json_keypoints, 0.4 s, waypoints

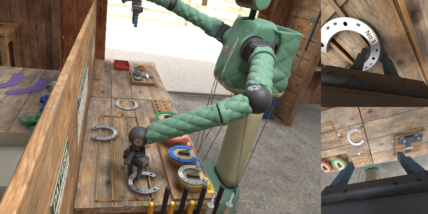R 755 -268 1370, 0 0 -100, 0 -100 0, 110. L 803 653 863, 0 0 -100, 67 -74 0, 40. Base. Camera 977 1530 1664, -24 -86 -44, -97 19 15
{"right": {"points": [755.6, -267.8, 1490.2, 755.3, -203.1, 1370.1, 755.3, -333.1, 1370.4]}, "left": {"points": [803.0, 652.9, 982.6, 823.1, 631.0, 862.5, 783.1, 675.2, 862.6]}, "base": [0.0, 0.0, 0.000]}

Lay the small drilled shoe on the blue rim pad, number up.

{"right": {"points": [755.7, -268.0, 1490.2, 755.4, -203.3, 1370.1, 755.4, -333.3, 1370.4]}, "left": {"points": [802.6, 652.3, 982.4, 809.4, 645.2, 862.4, 796.0, 660.0, 862.4]}, "base": [-0.1, 0.0, 0.000]}
